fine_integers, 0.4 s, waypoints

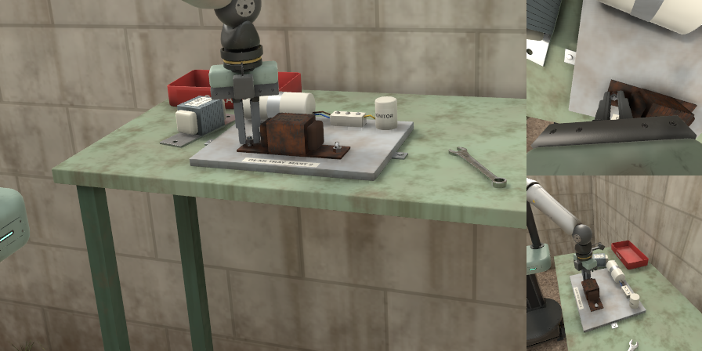R 472 377 916, 0 0 -100, 92 38 0, 12. Camera 1071 -877 1388, -39 84 -37, 92 39 -8
47213,37667,91590,17460,26076,-6,1227

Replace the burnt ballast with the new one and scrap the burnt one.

47217,37669,91594,4168,31088,34,25
